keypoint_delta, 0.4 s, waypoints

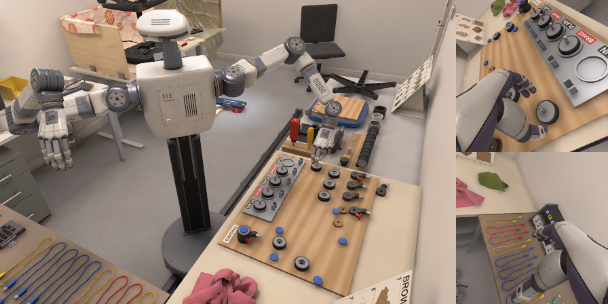R -503 543 788, 0 100 0, 25 0 -97, 96, tips 15 -12 123, 21 106 124, 4 106 125, -13 107 122, -28 104 102. L 358 887 1175, 0 100 0, 48 0 88, 58, tips 15 -10 125, 24 -84 126, 6 -83 125, -10 -40 66, -21 -39 60. Base. Camera 959, -3 58 81, 100 5 0

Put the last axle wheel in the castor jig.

R500500500 L499537500504500503499501496t500500500i500500500m500500500r500499499l500500500 B500500500
